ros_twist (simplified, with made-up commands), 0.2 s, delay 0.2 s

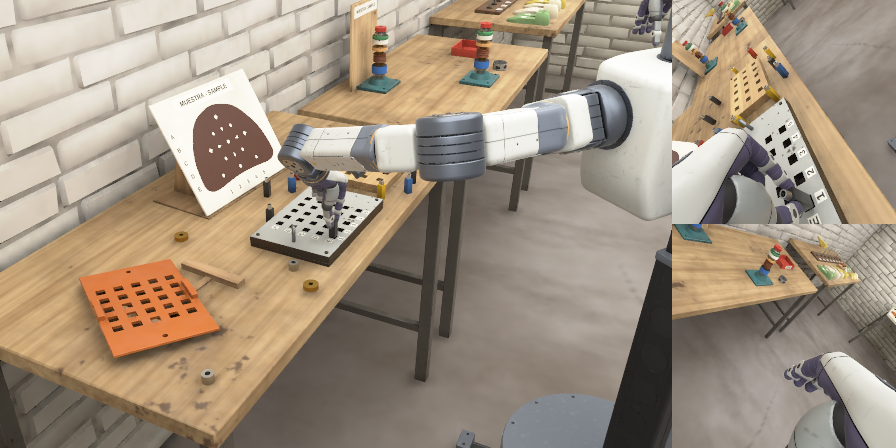R 398 -340 327, 0 0 -100, 88 -48 0, 96, tips 15 -12 123, 21 106 124, 4 106 125, -13 107 122, -28 104 102. L 332 564 66, 2 -1 -100, -63 77 -2, 3, tips 16 -33 124, 17 -57 126, 7 -45 63, -10 -43 56, -22 -42 51. Base. Camera -732 1107 726, 77 -40 -49, -46 -89 0

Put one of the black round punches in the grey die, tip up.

right_twist: {linear: {x: 0.000, y: 0.000, z: 0.000}, angular: {x: 0.00, y: 0.00, z: 0.00}}
right_gripper: {position: 0.096}
right_thumb: {thumb_x: 0.000, thumb_y: 0.000, thumb_z: 0.000}
right_index: {index_x: 0.000, index_y: 0.000, index_z: 0.000}
right_middle: {middle_x: 0.000, middle_y: 0.000, middle_z: 0.000}
right_ring: {ring_x: 0.000, ring_y: 0.000, ring_z: 0.000}
right_little: {little_x: 0.000, little_y: 0.000, little_z: 0.000}
left_twist: {linear: {x: 0.000, y: 0.000, z: -0.036}, angular: {x: 0.00, y: 0.00, z: 0.00}}
left_gripper: {position: 0.000}
left_thumb: {thumb_x: 0.000, thumb_y: 0.000, thumb_z: 0.000}
left_index: {index_x: 0.000, index_y: 0.000, index_z: 0.000}
left_middle: {middle_x: 0.000, middle_y: 0.000, middle_z: 0.000}
left_ring: {ring_x: 0.000, ring_y: 0.000, ring_z: 0.000}
left_little: {little_x: 0.000, little_y: 0.000, little_z: 0.000}
cmd_vel: {linear: {x: 0.000, y: 0.000}, angular: {z: 0.00}}
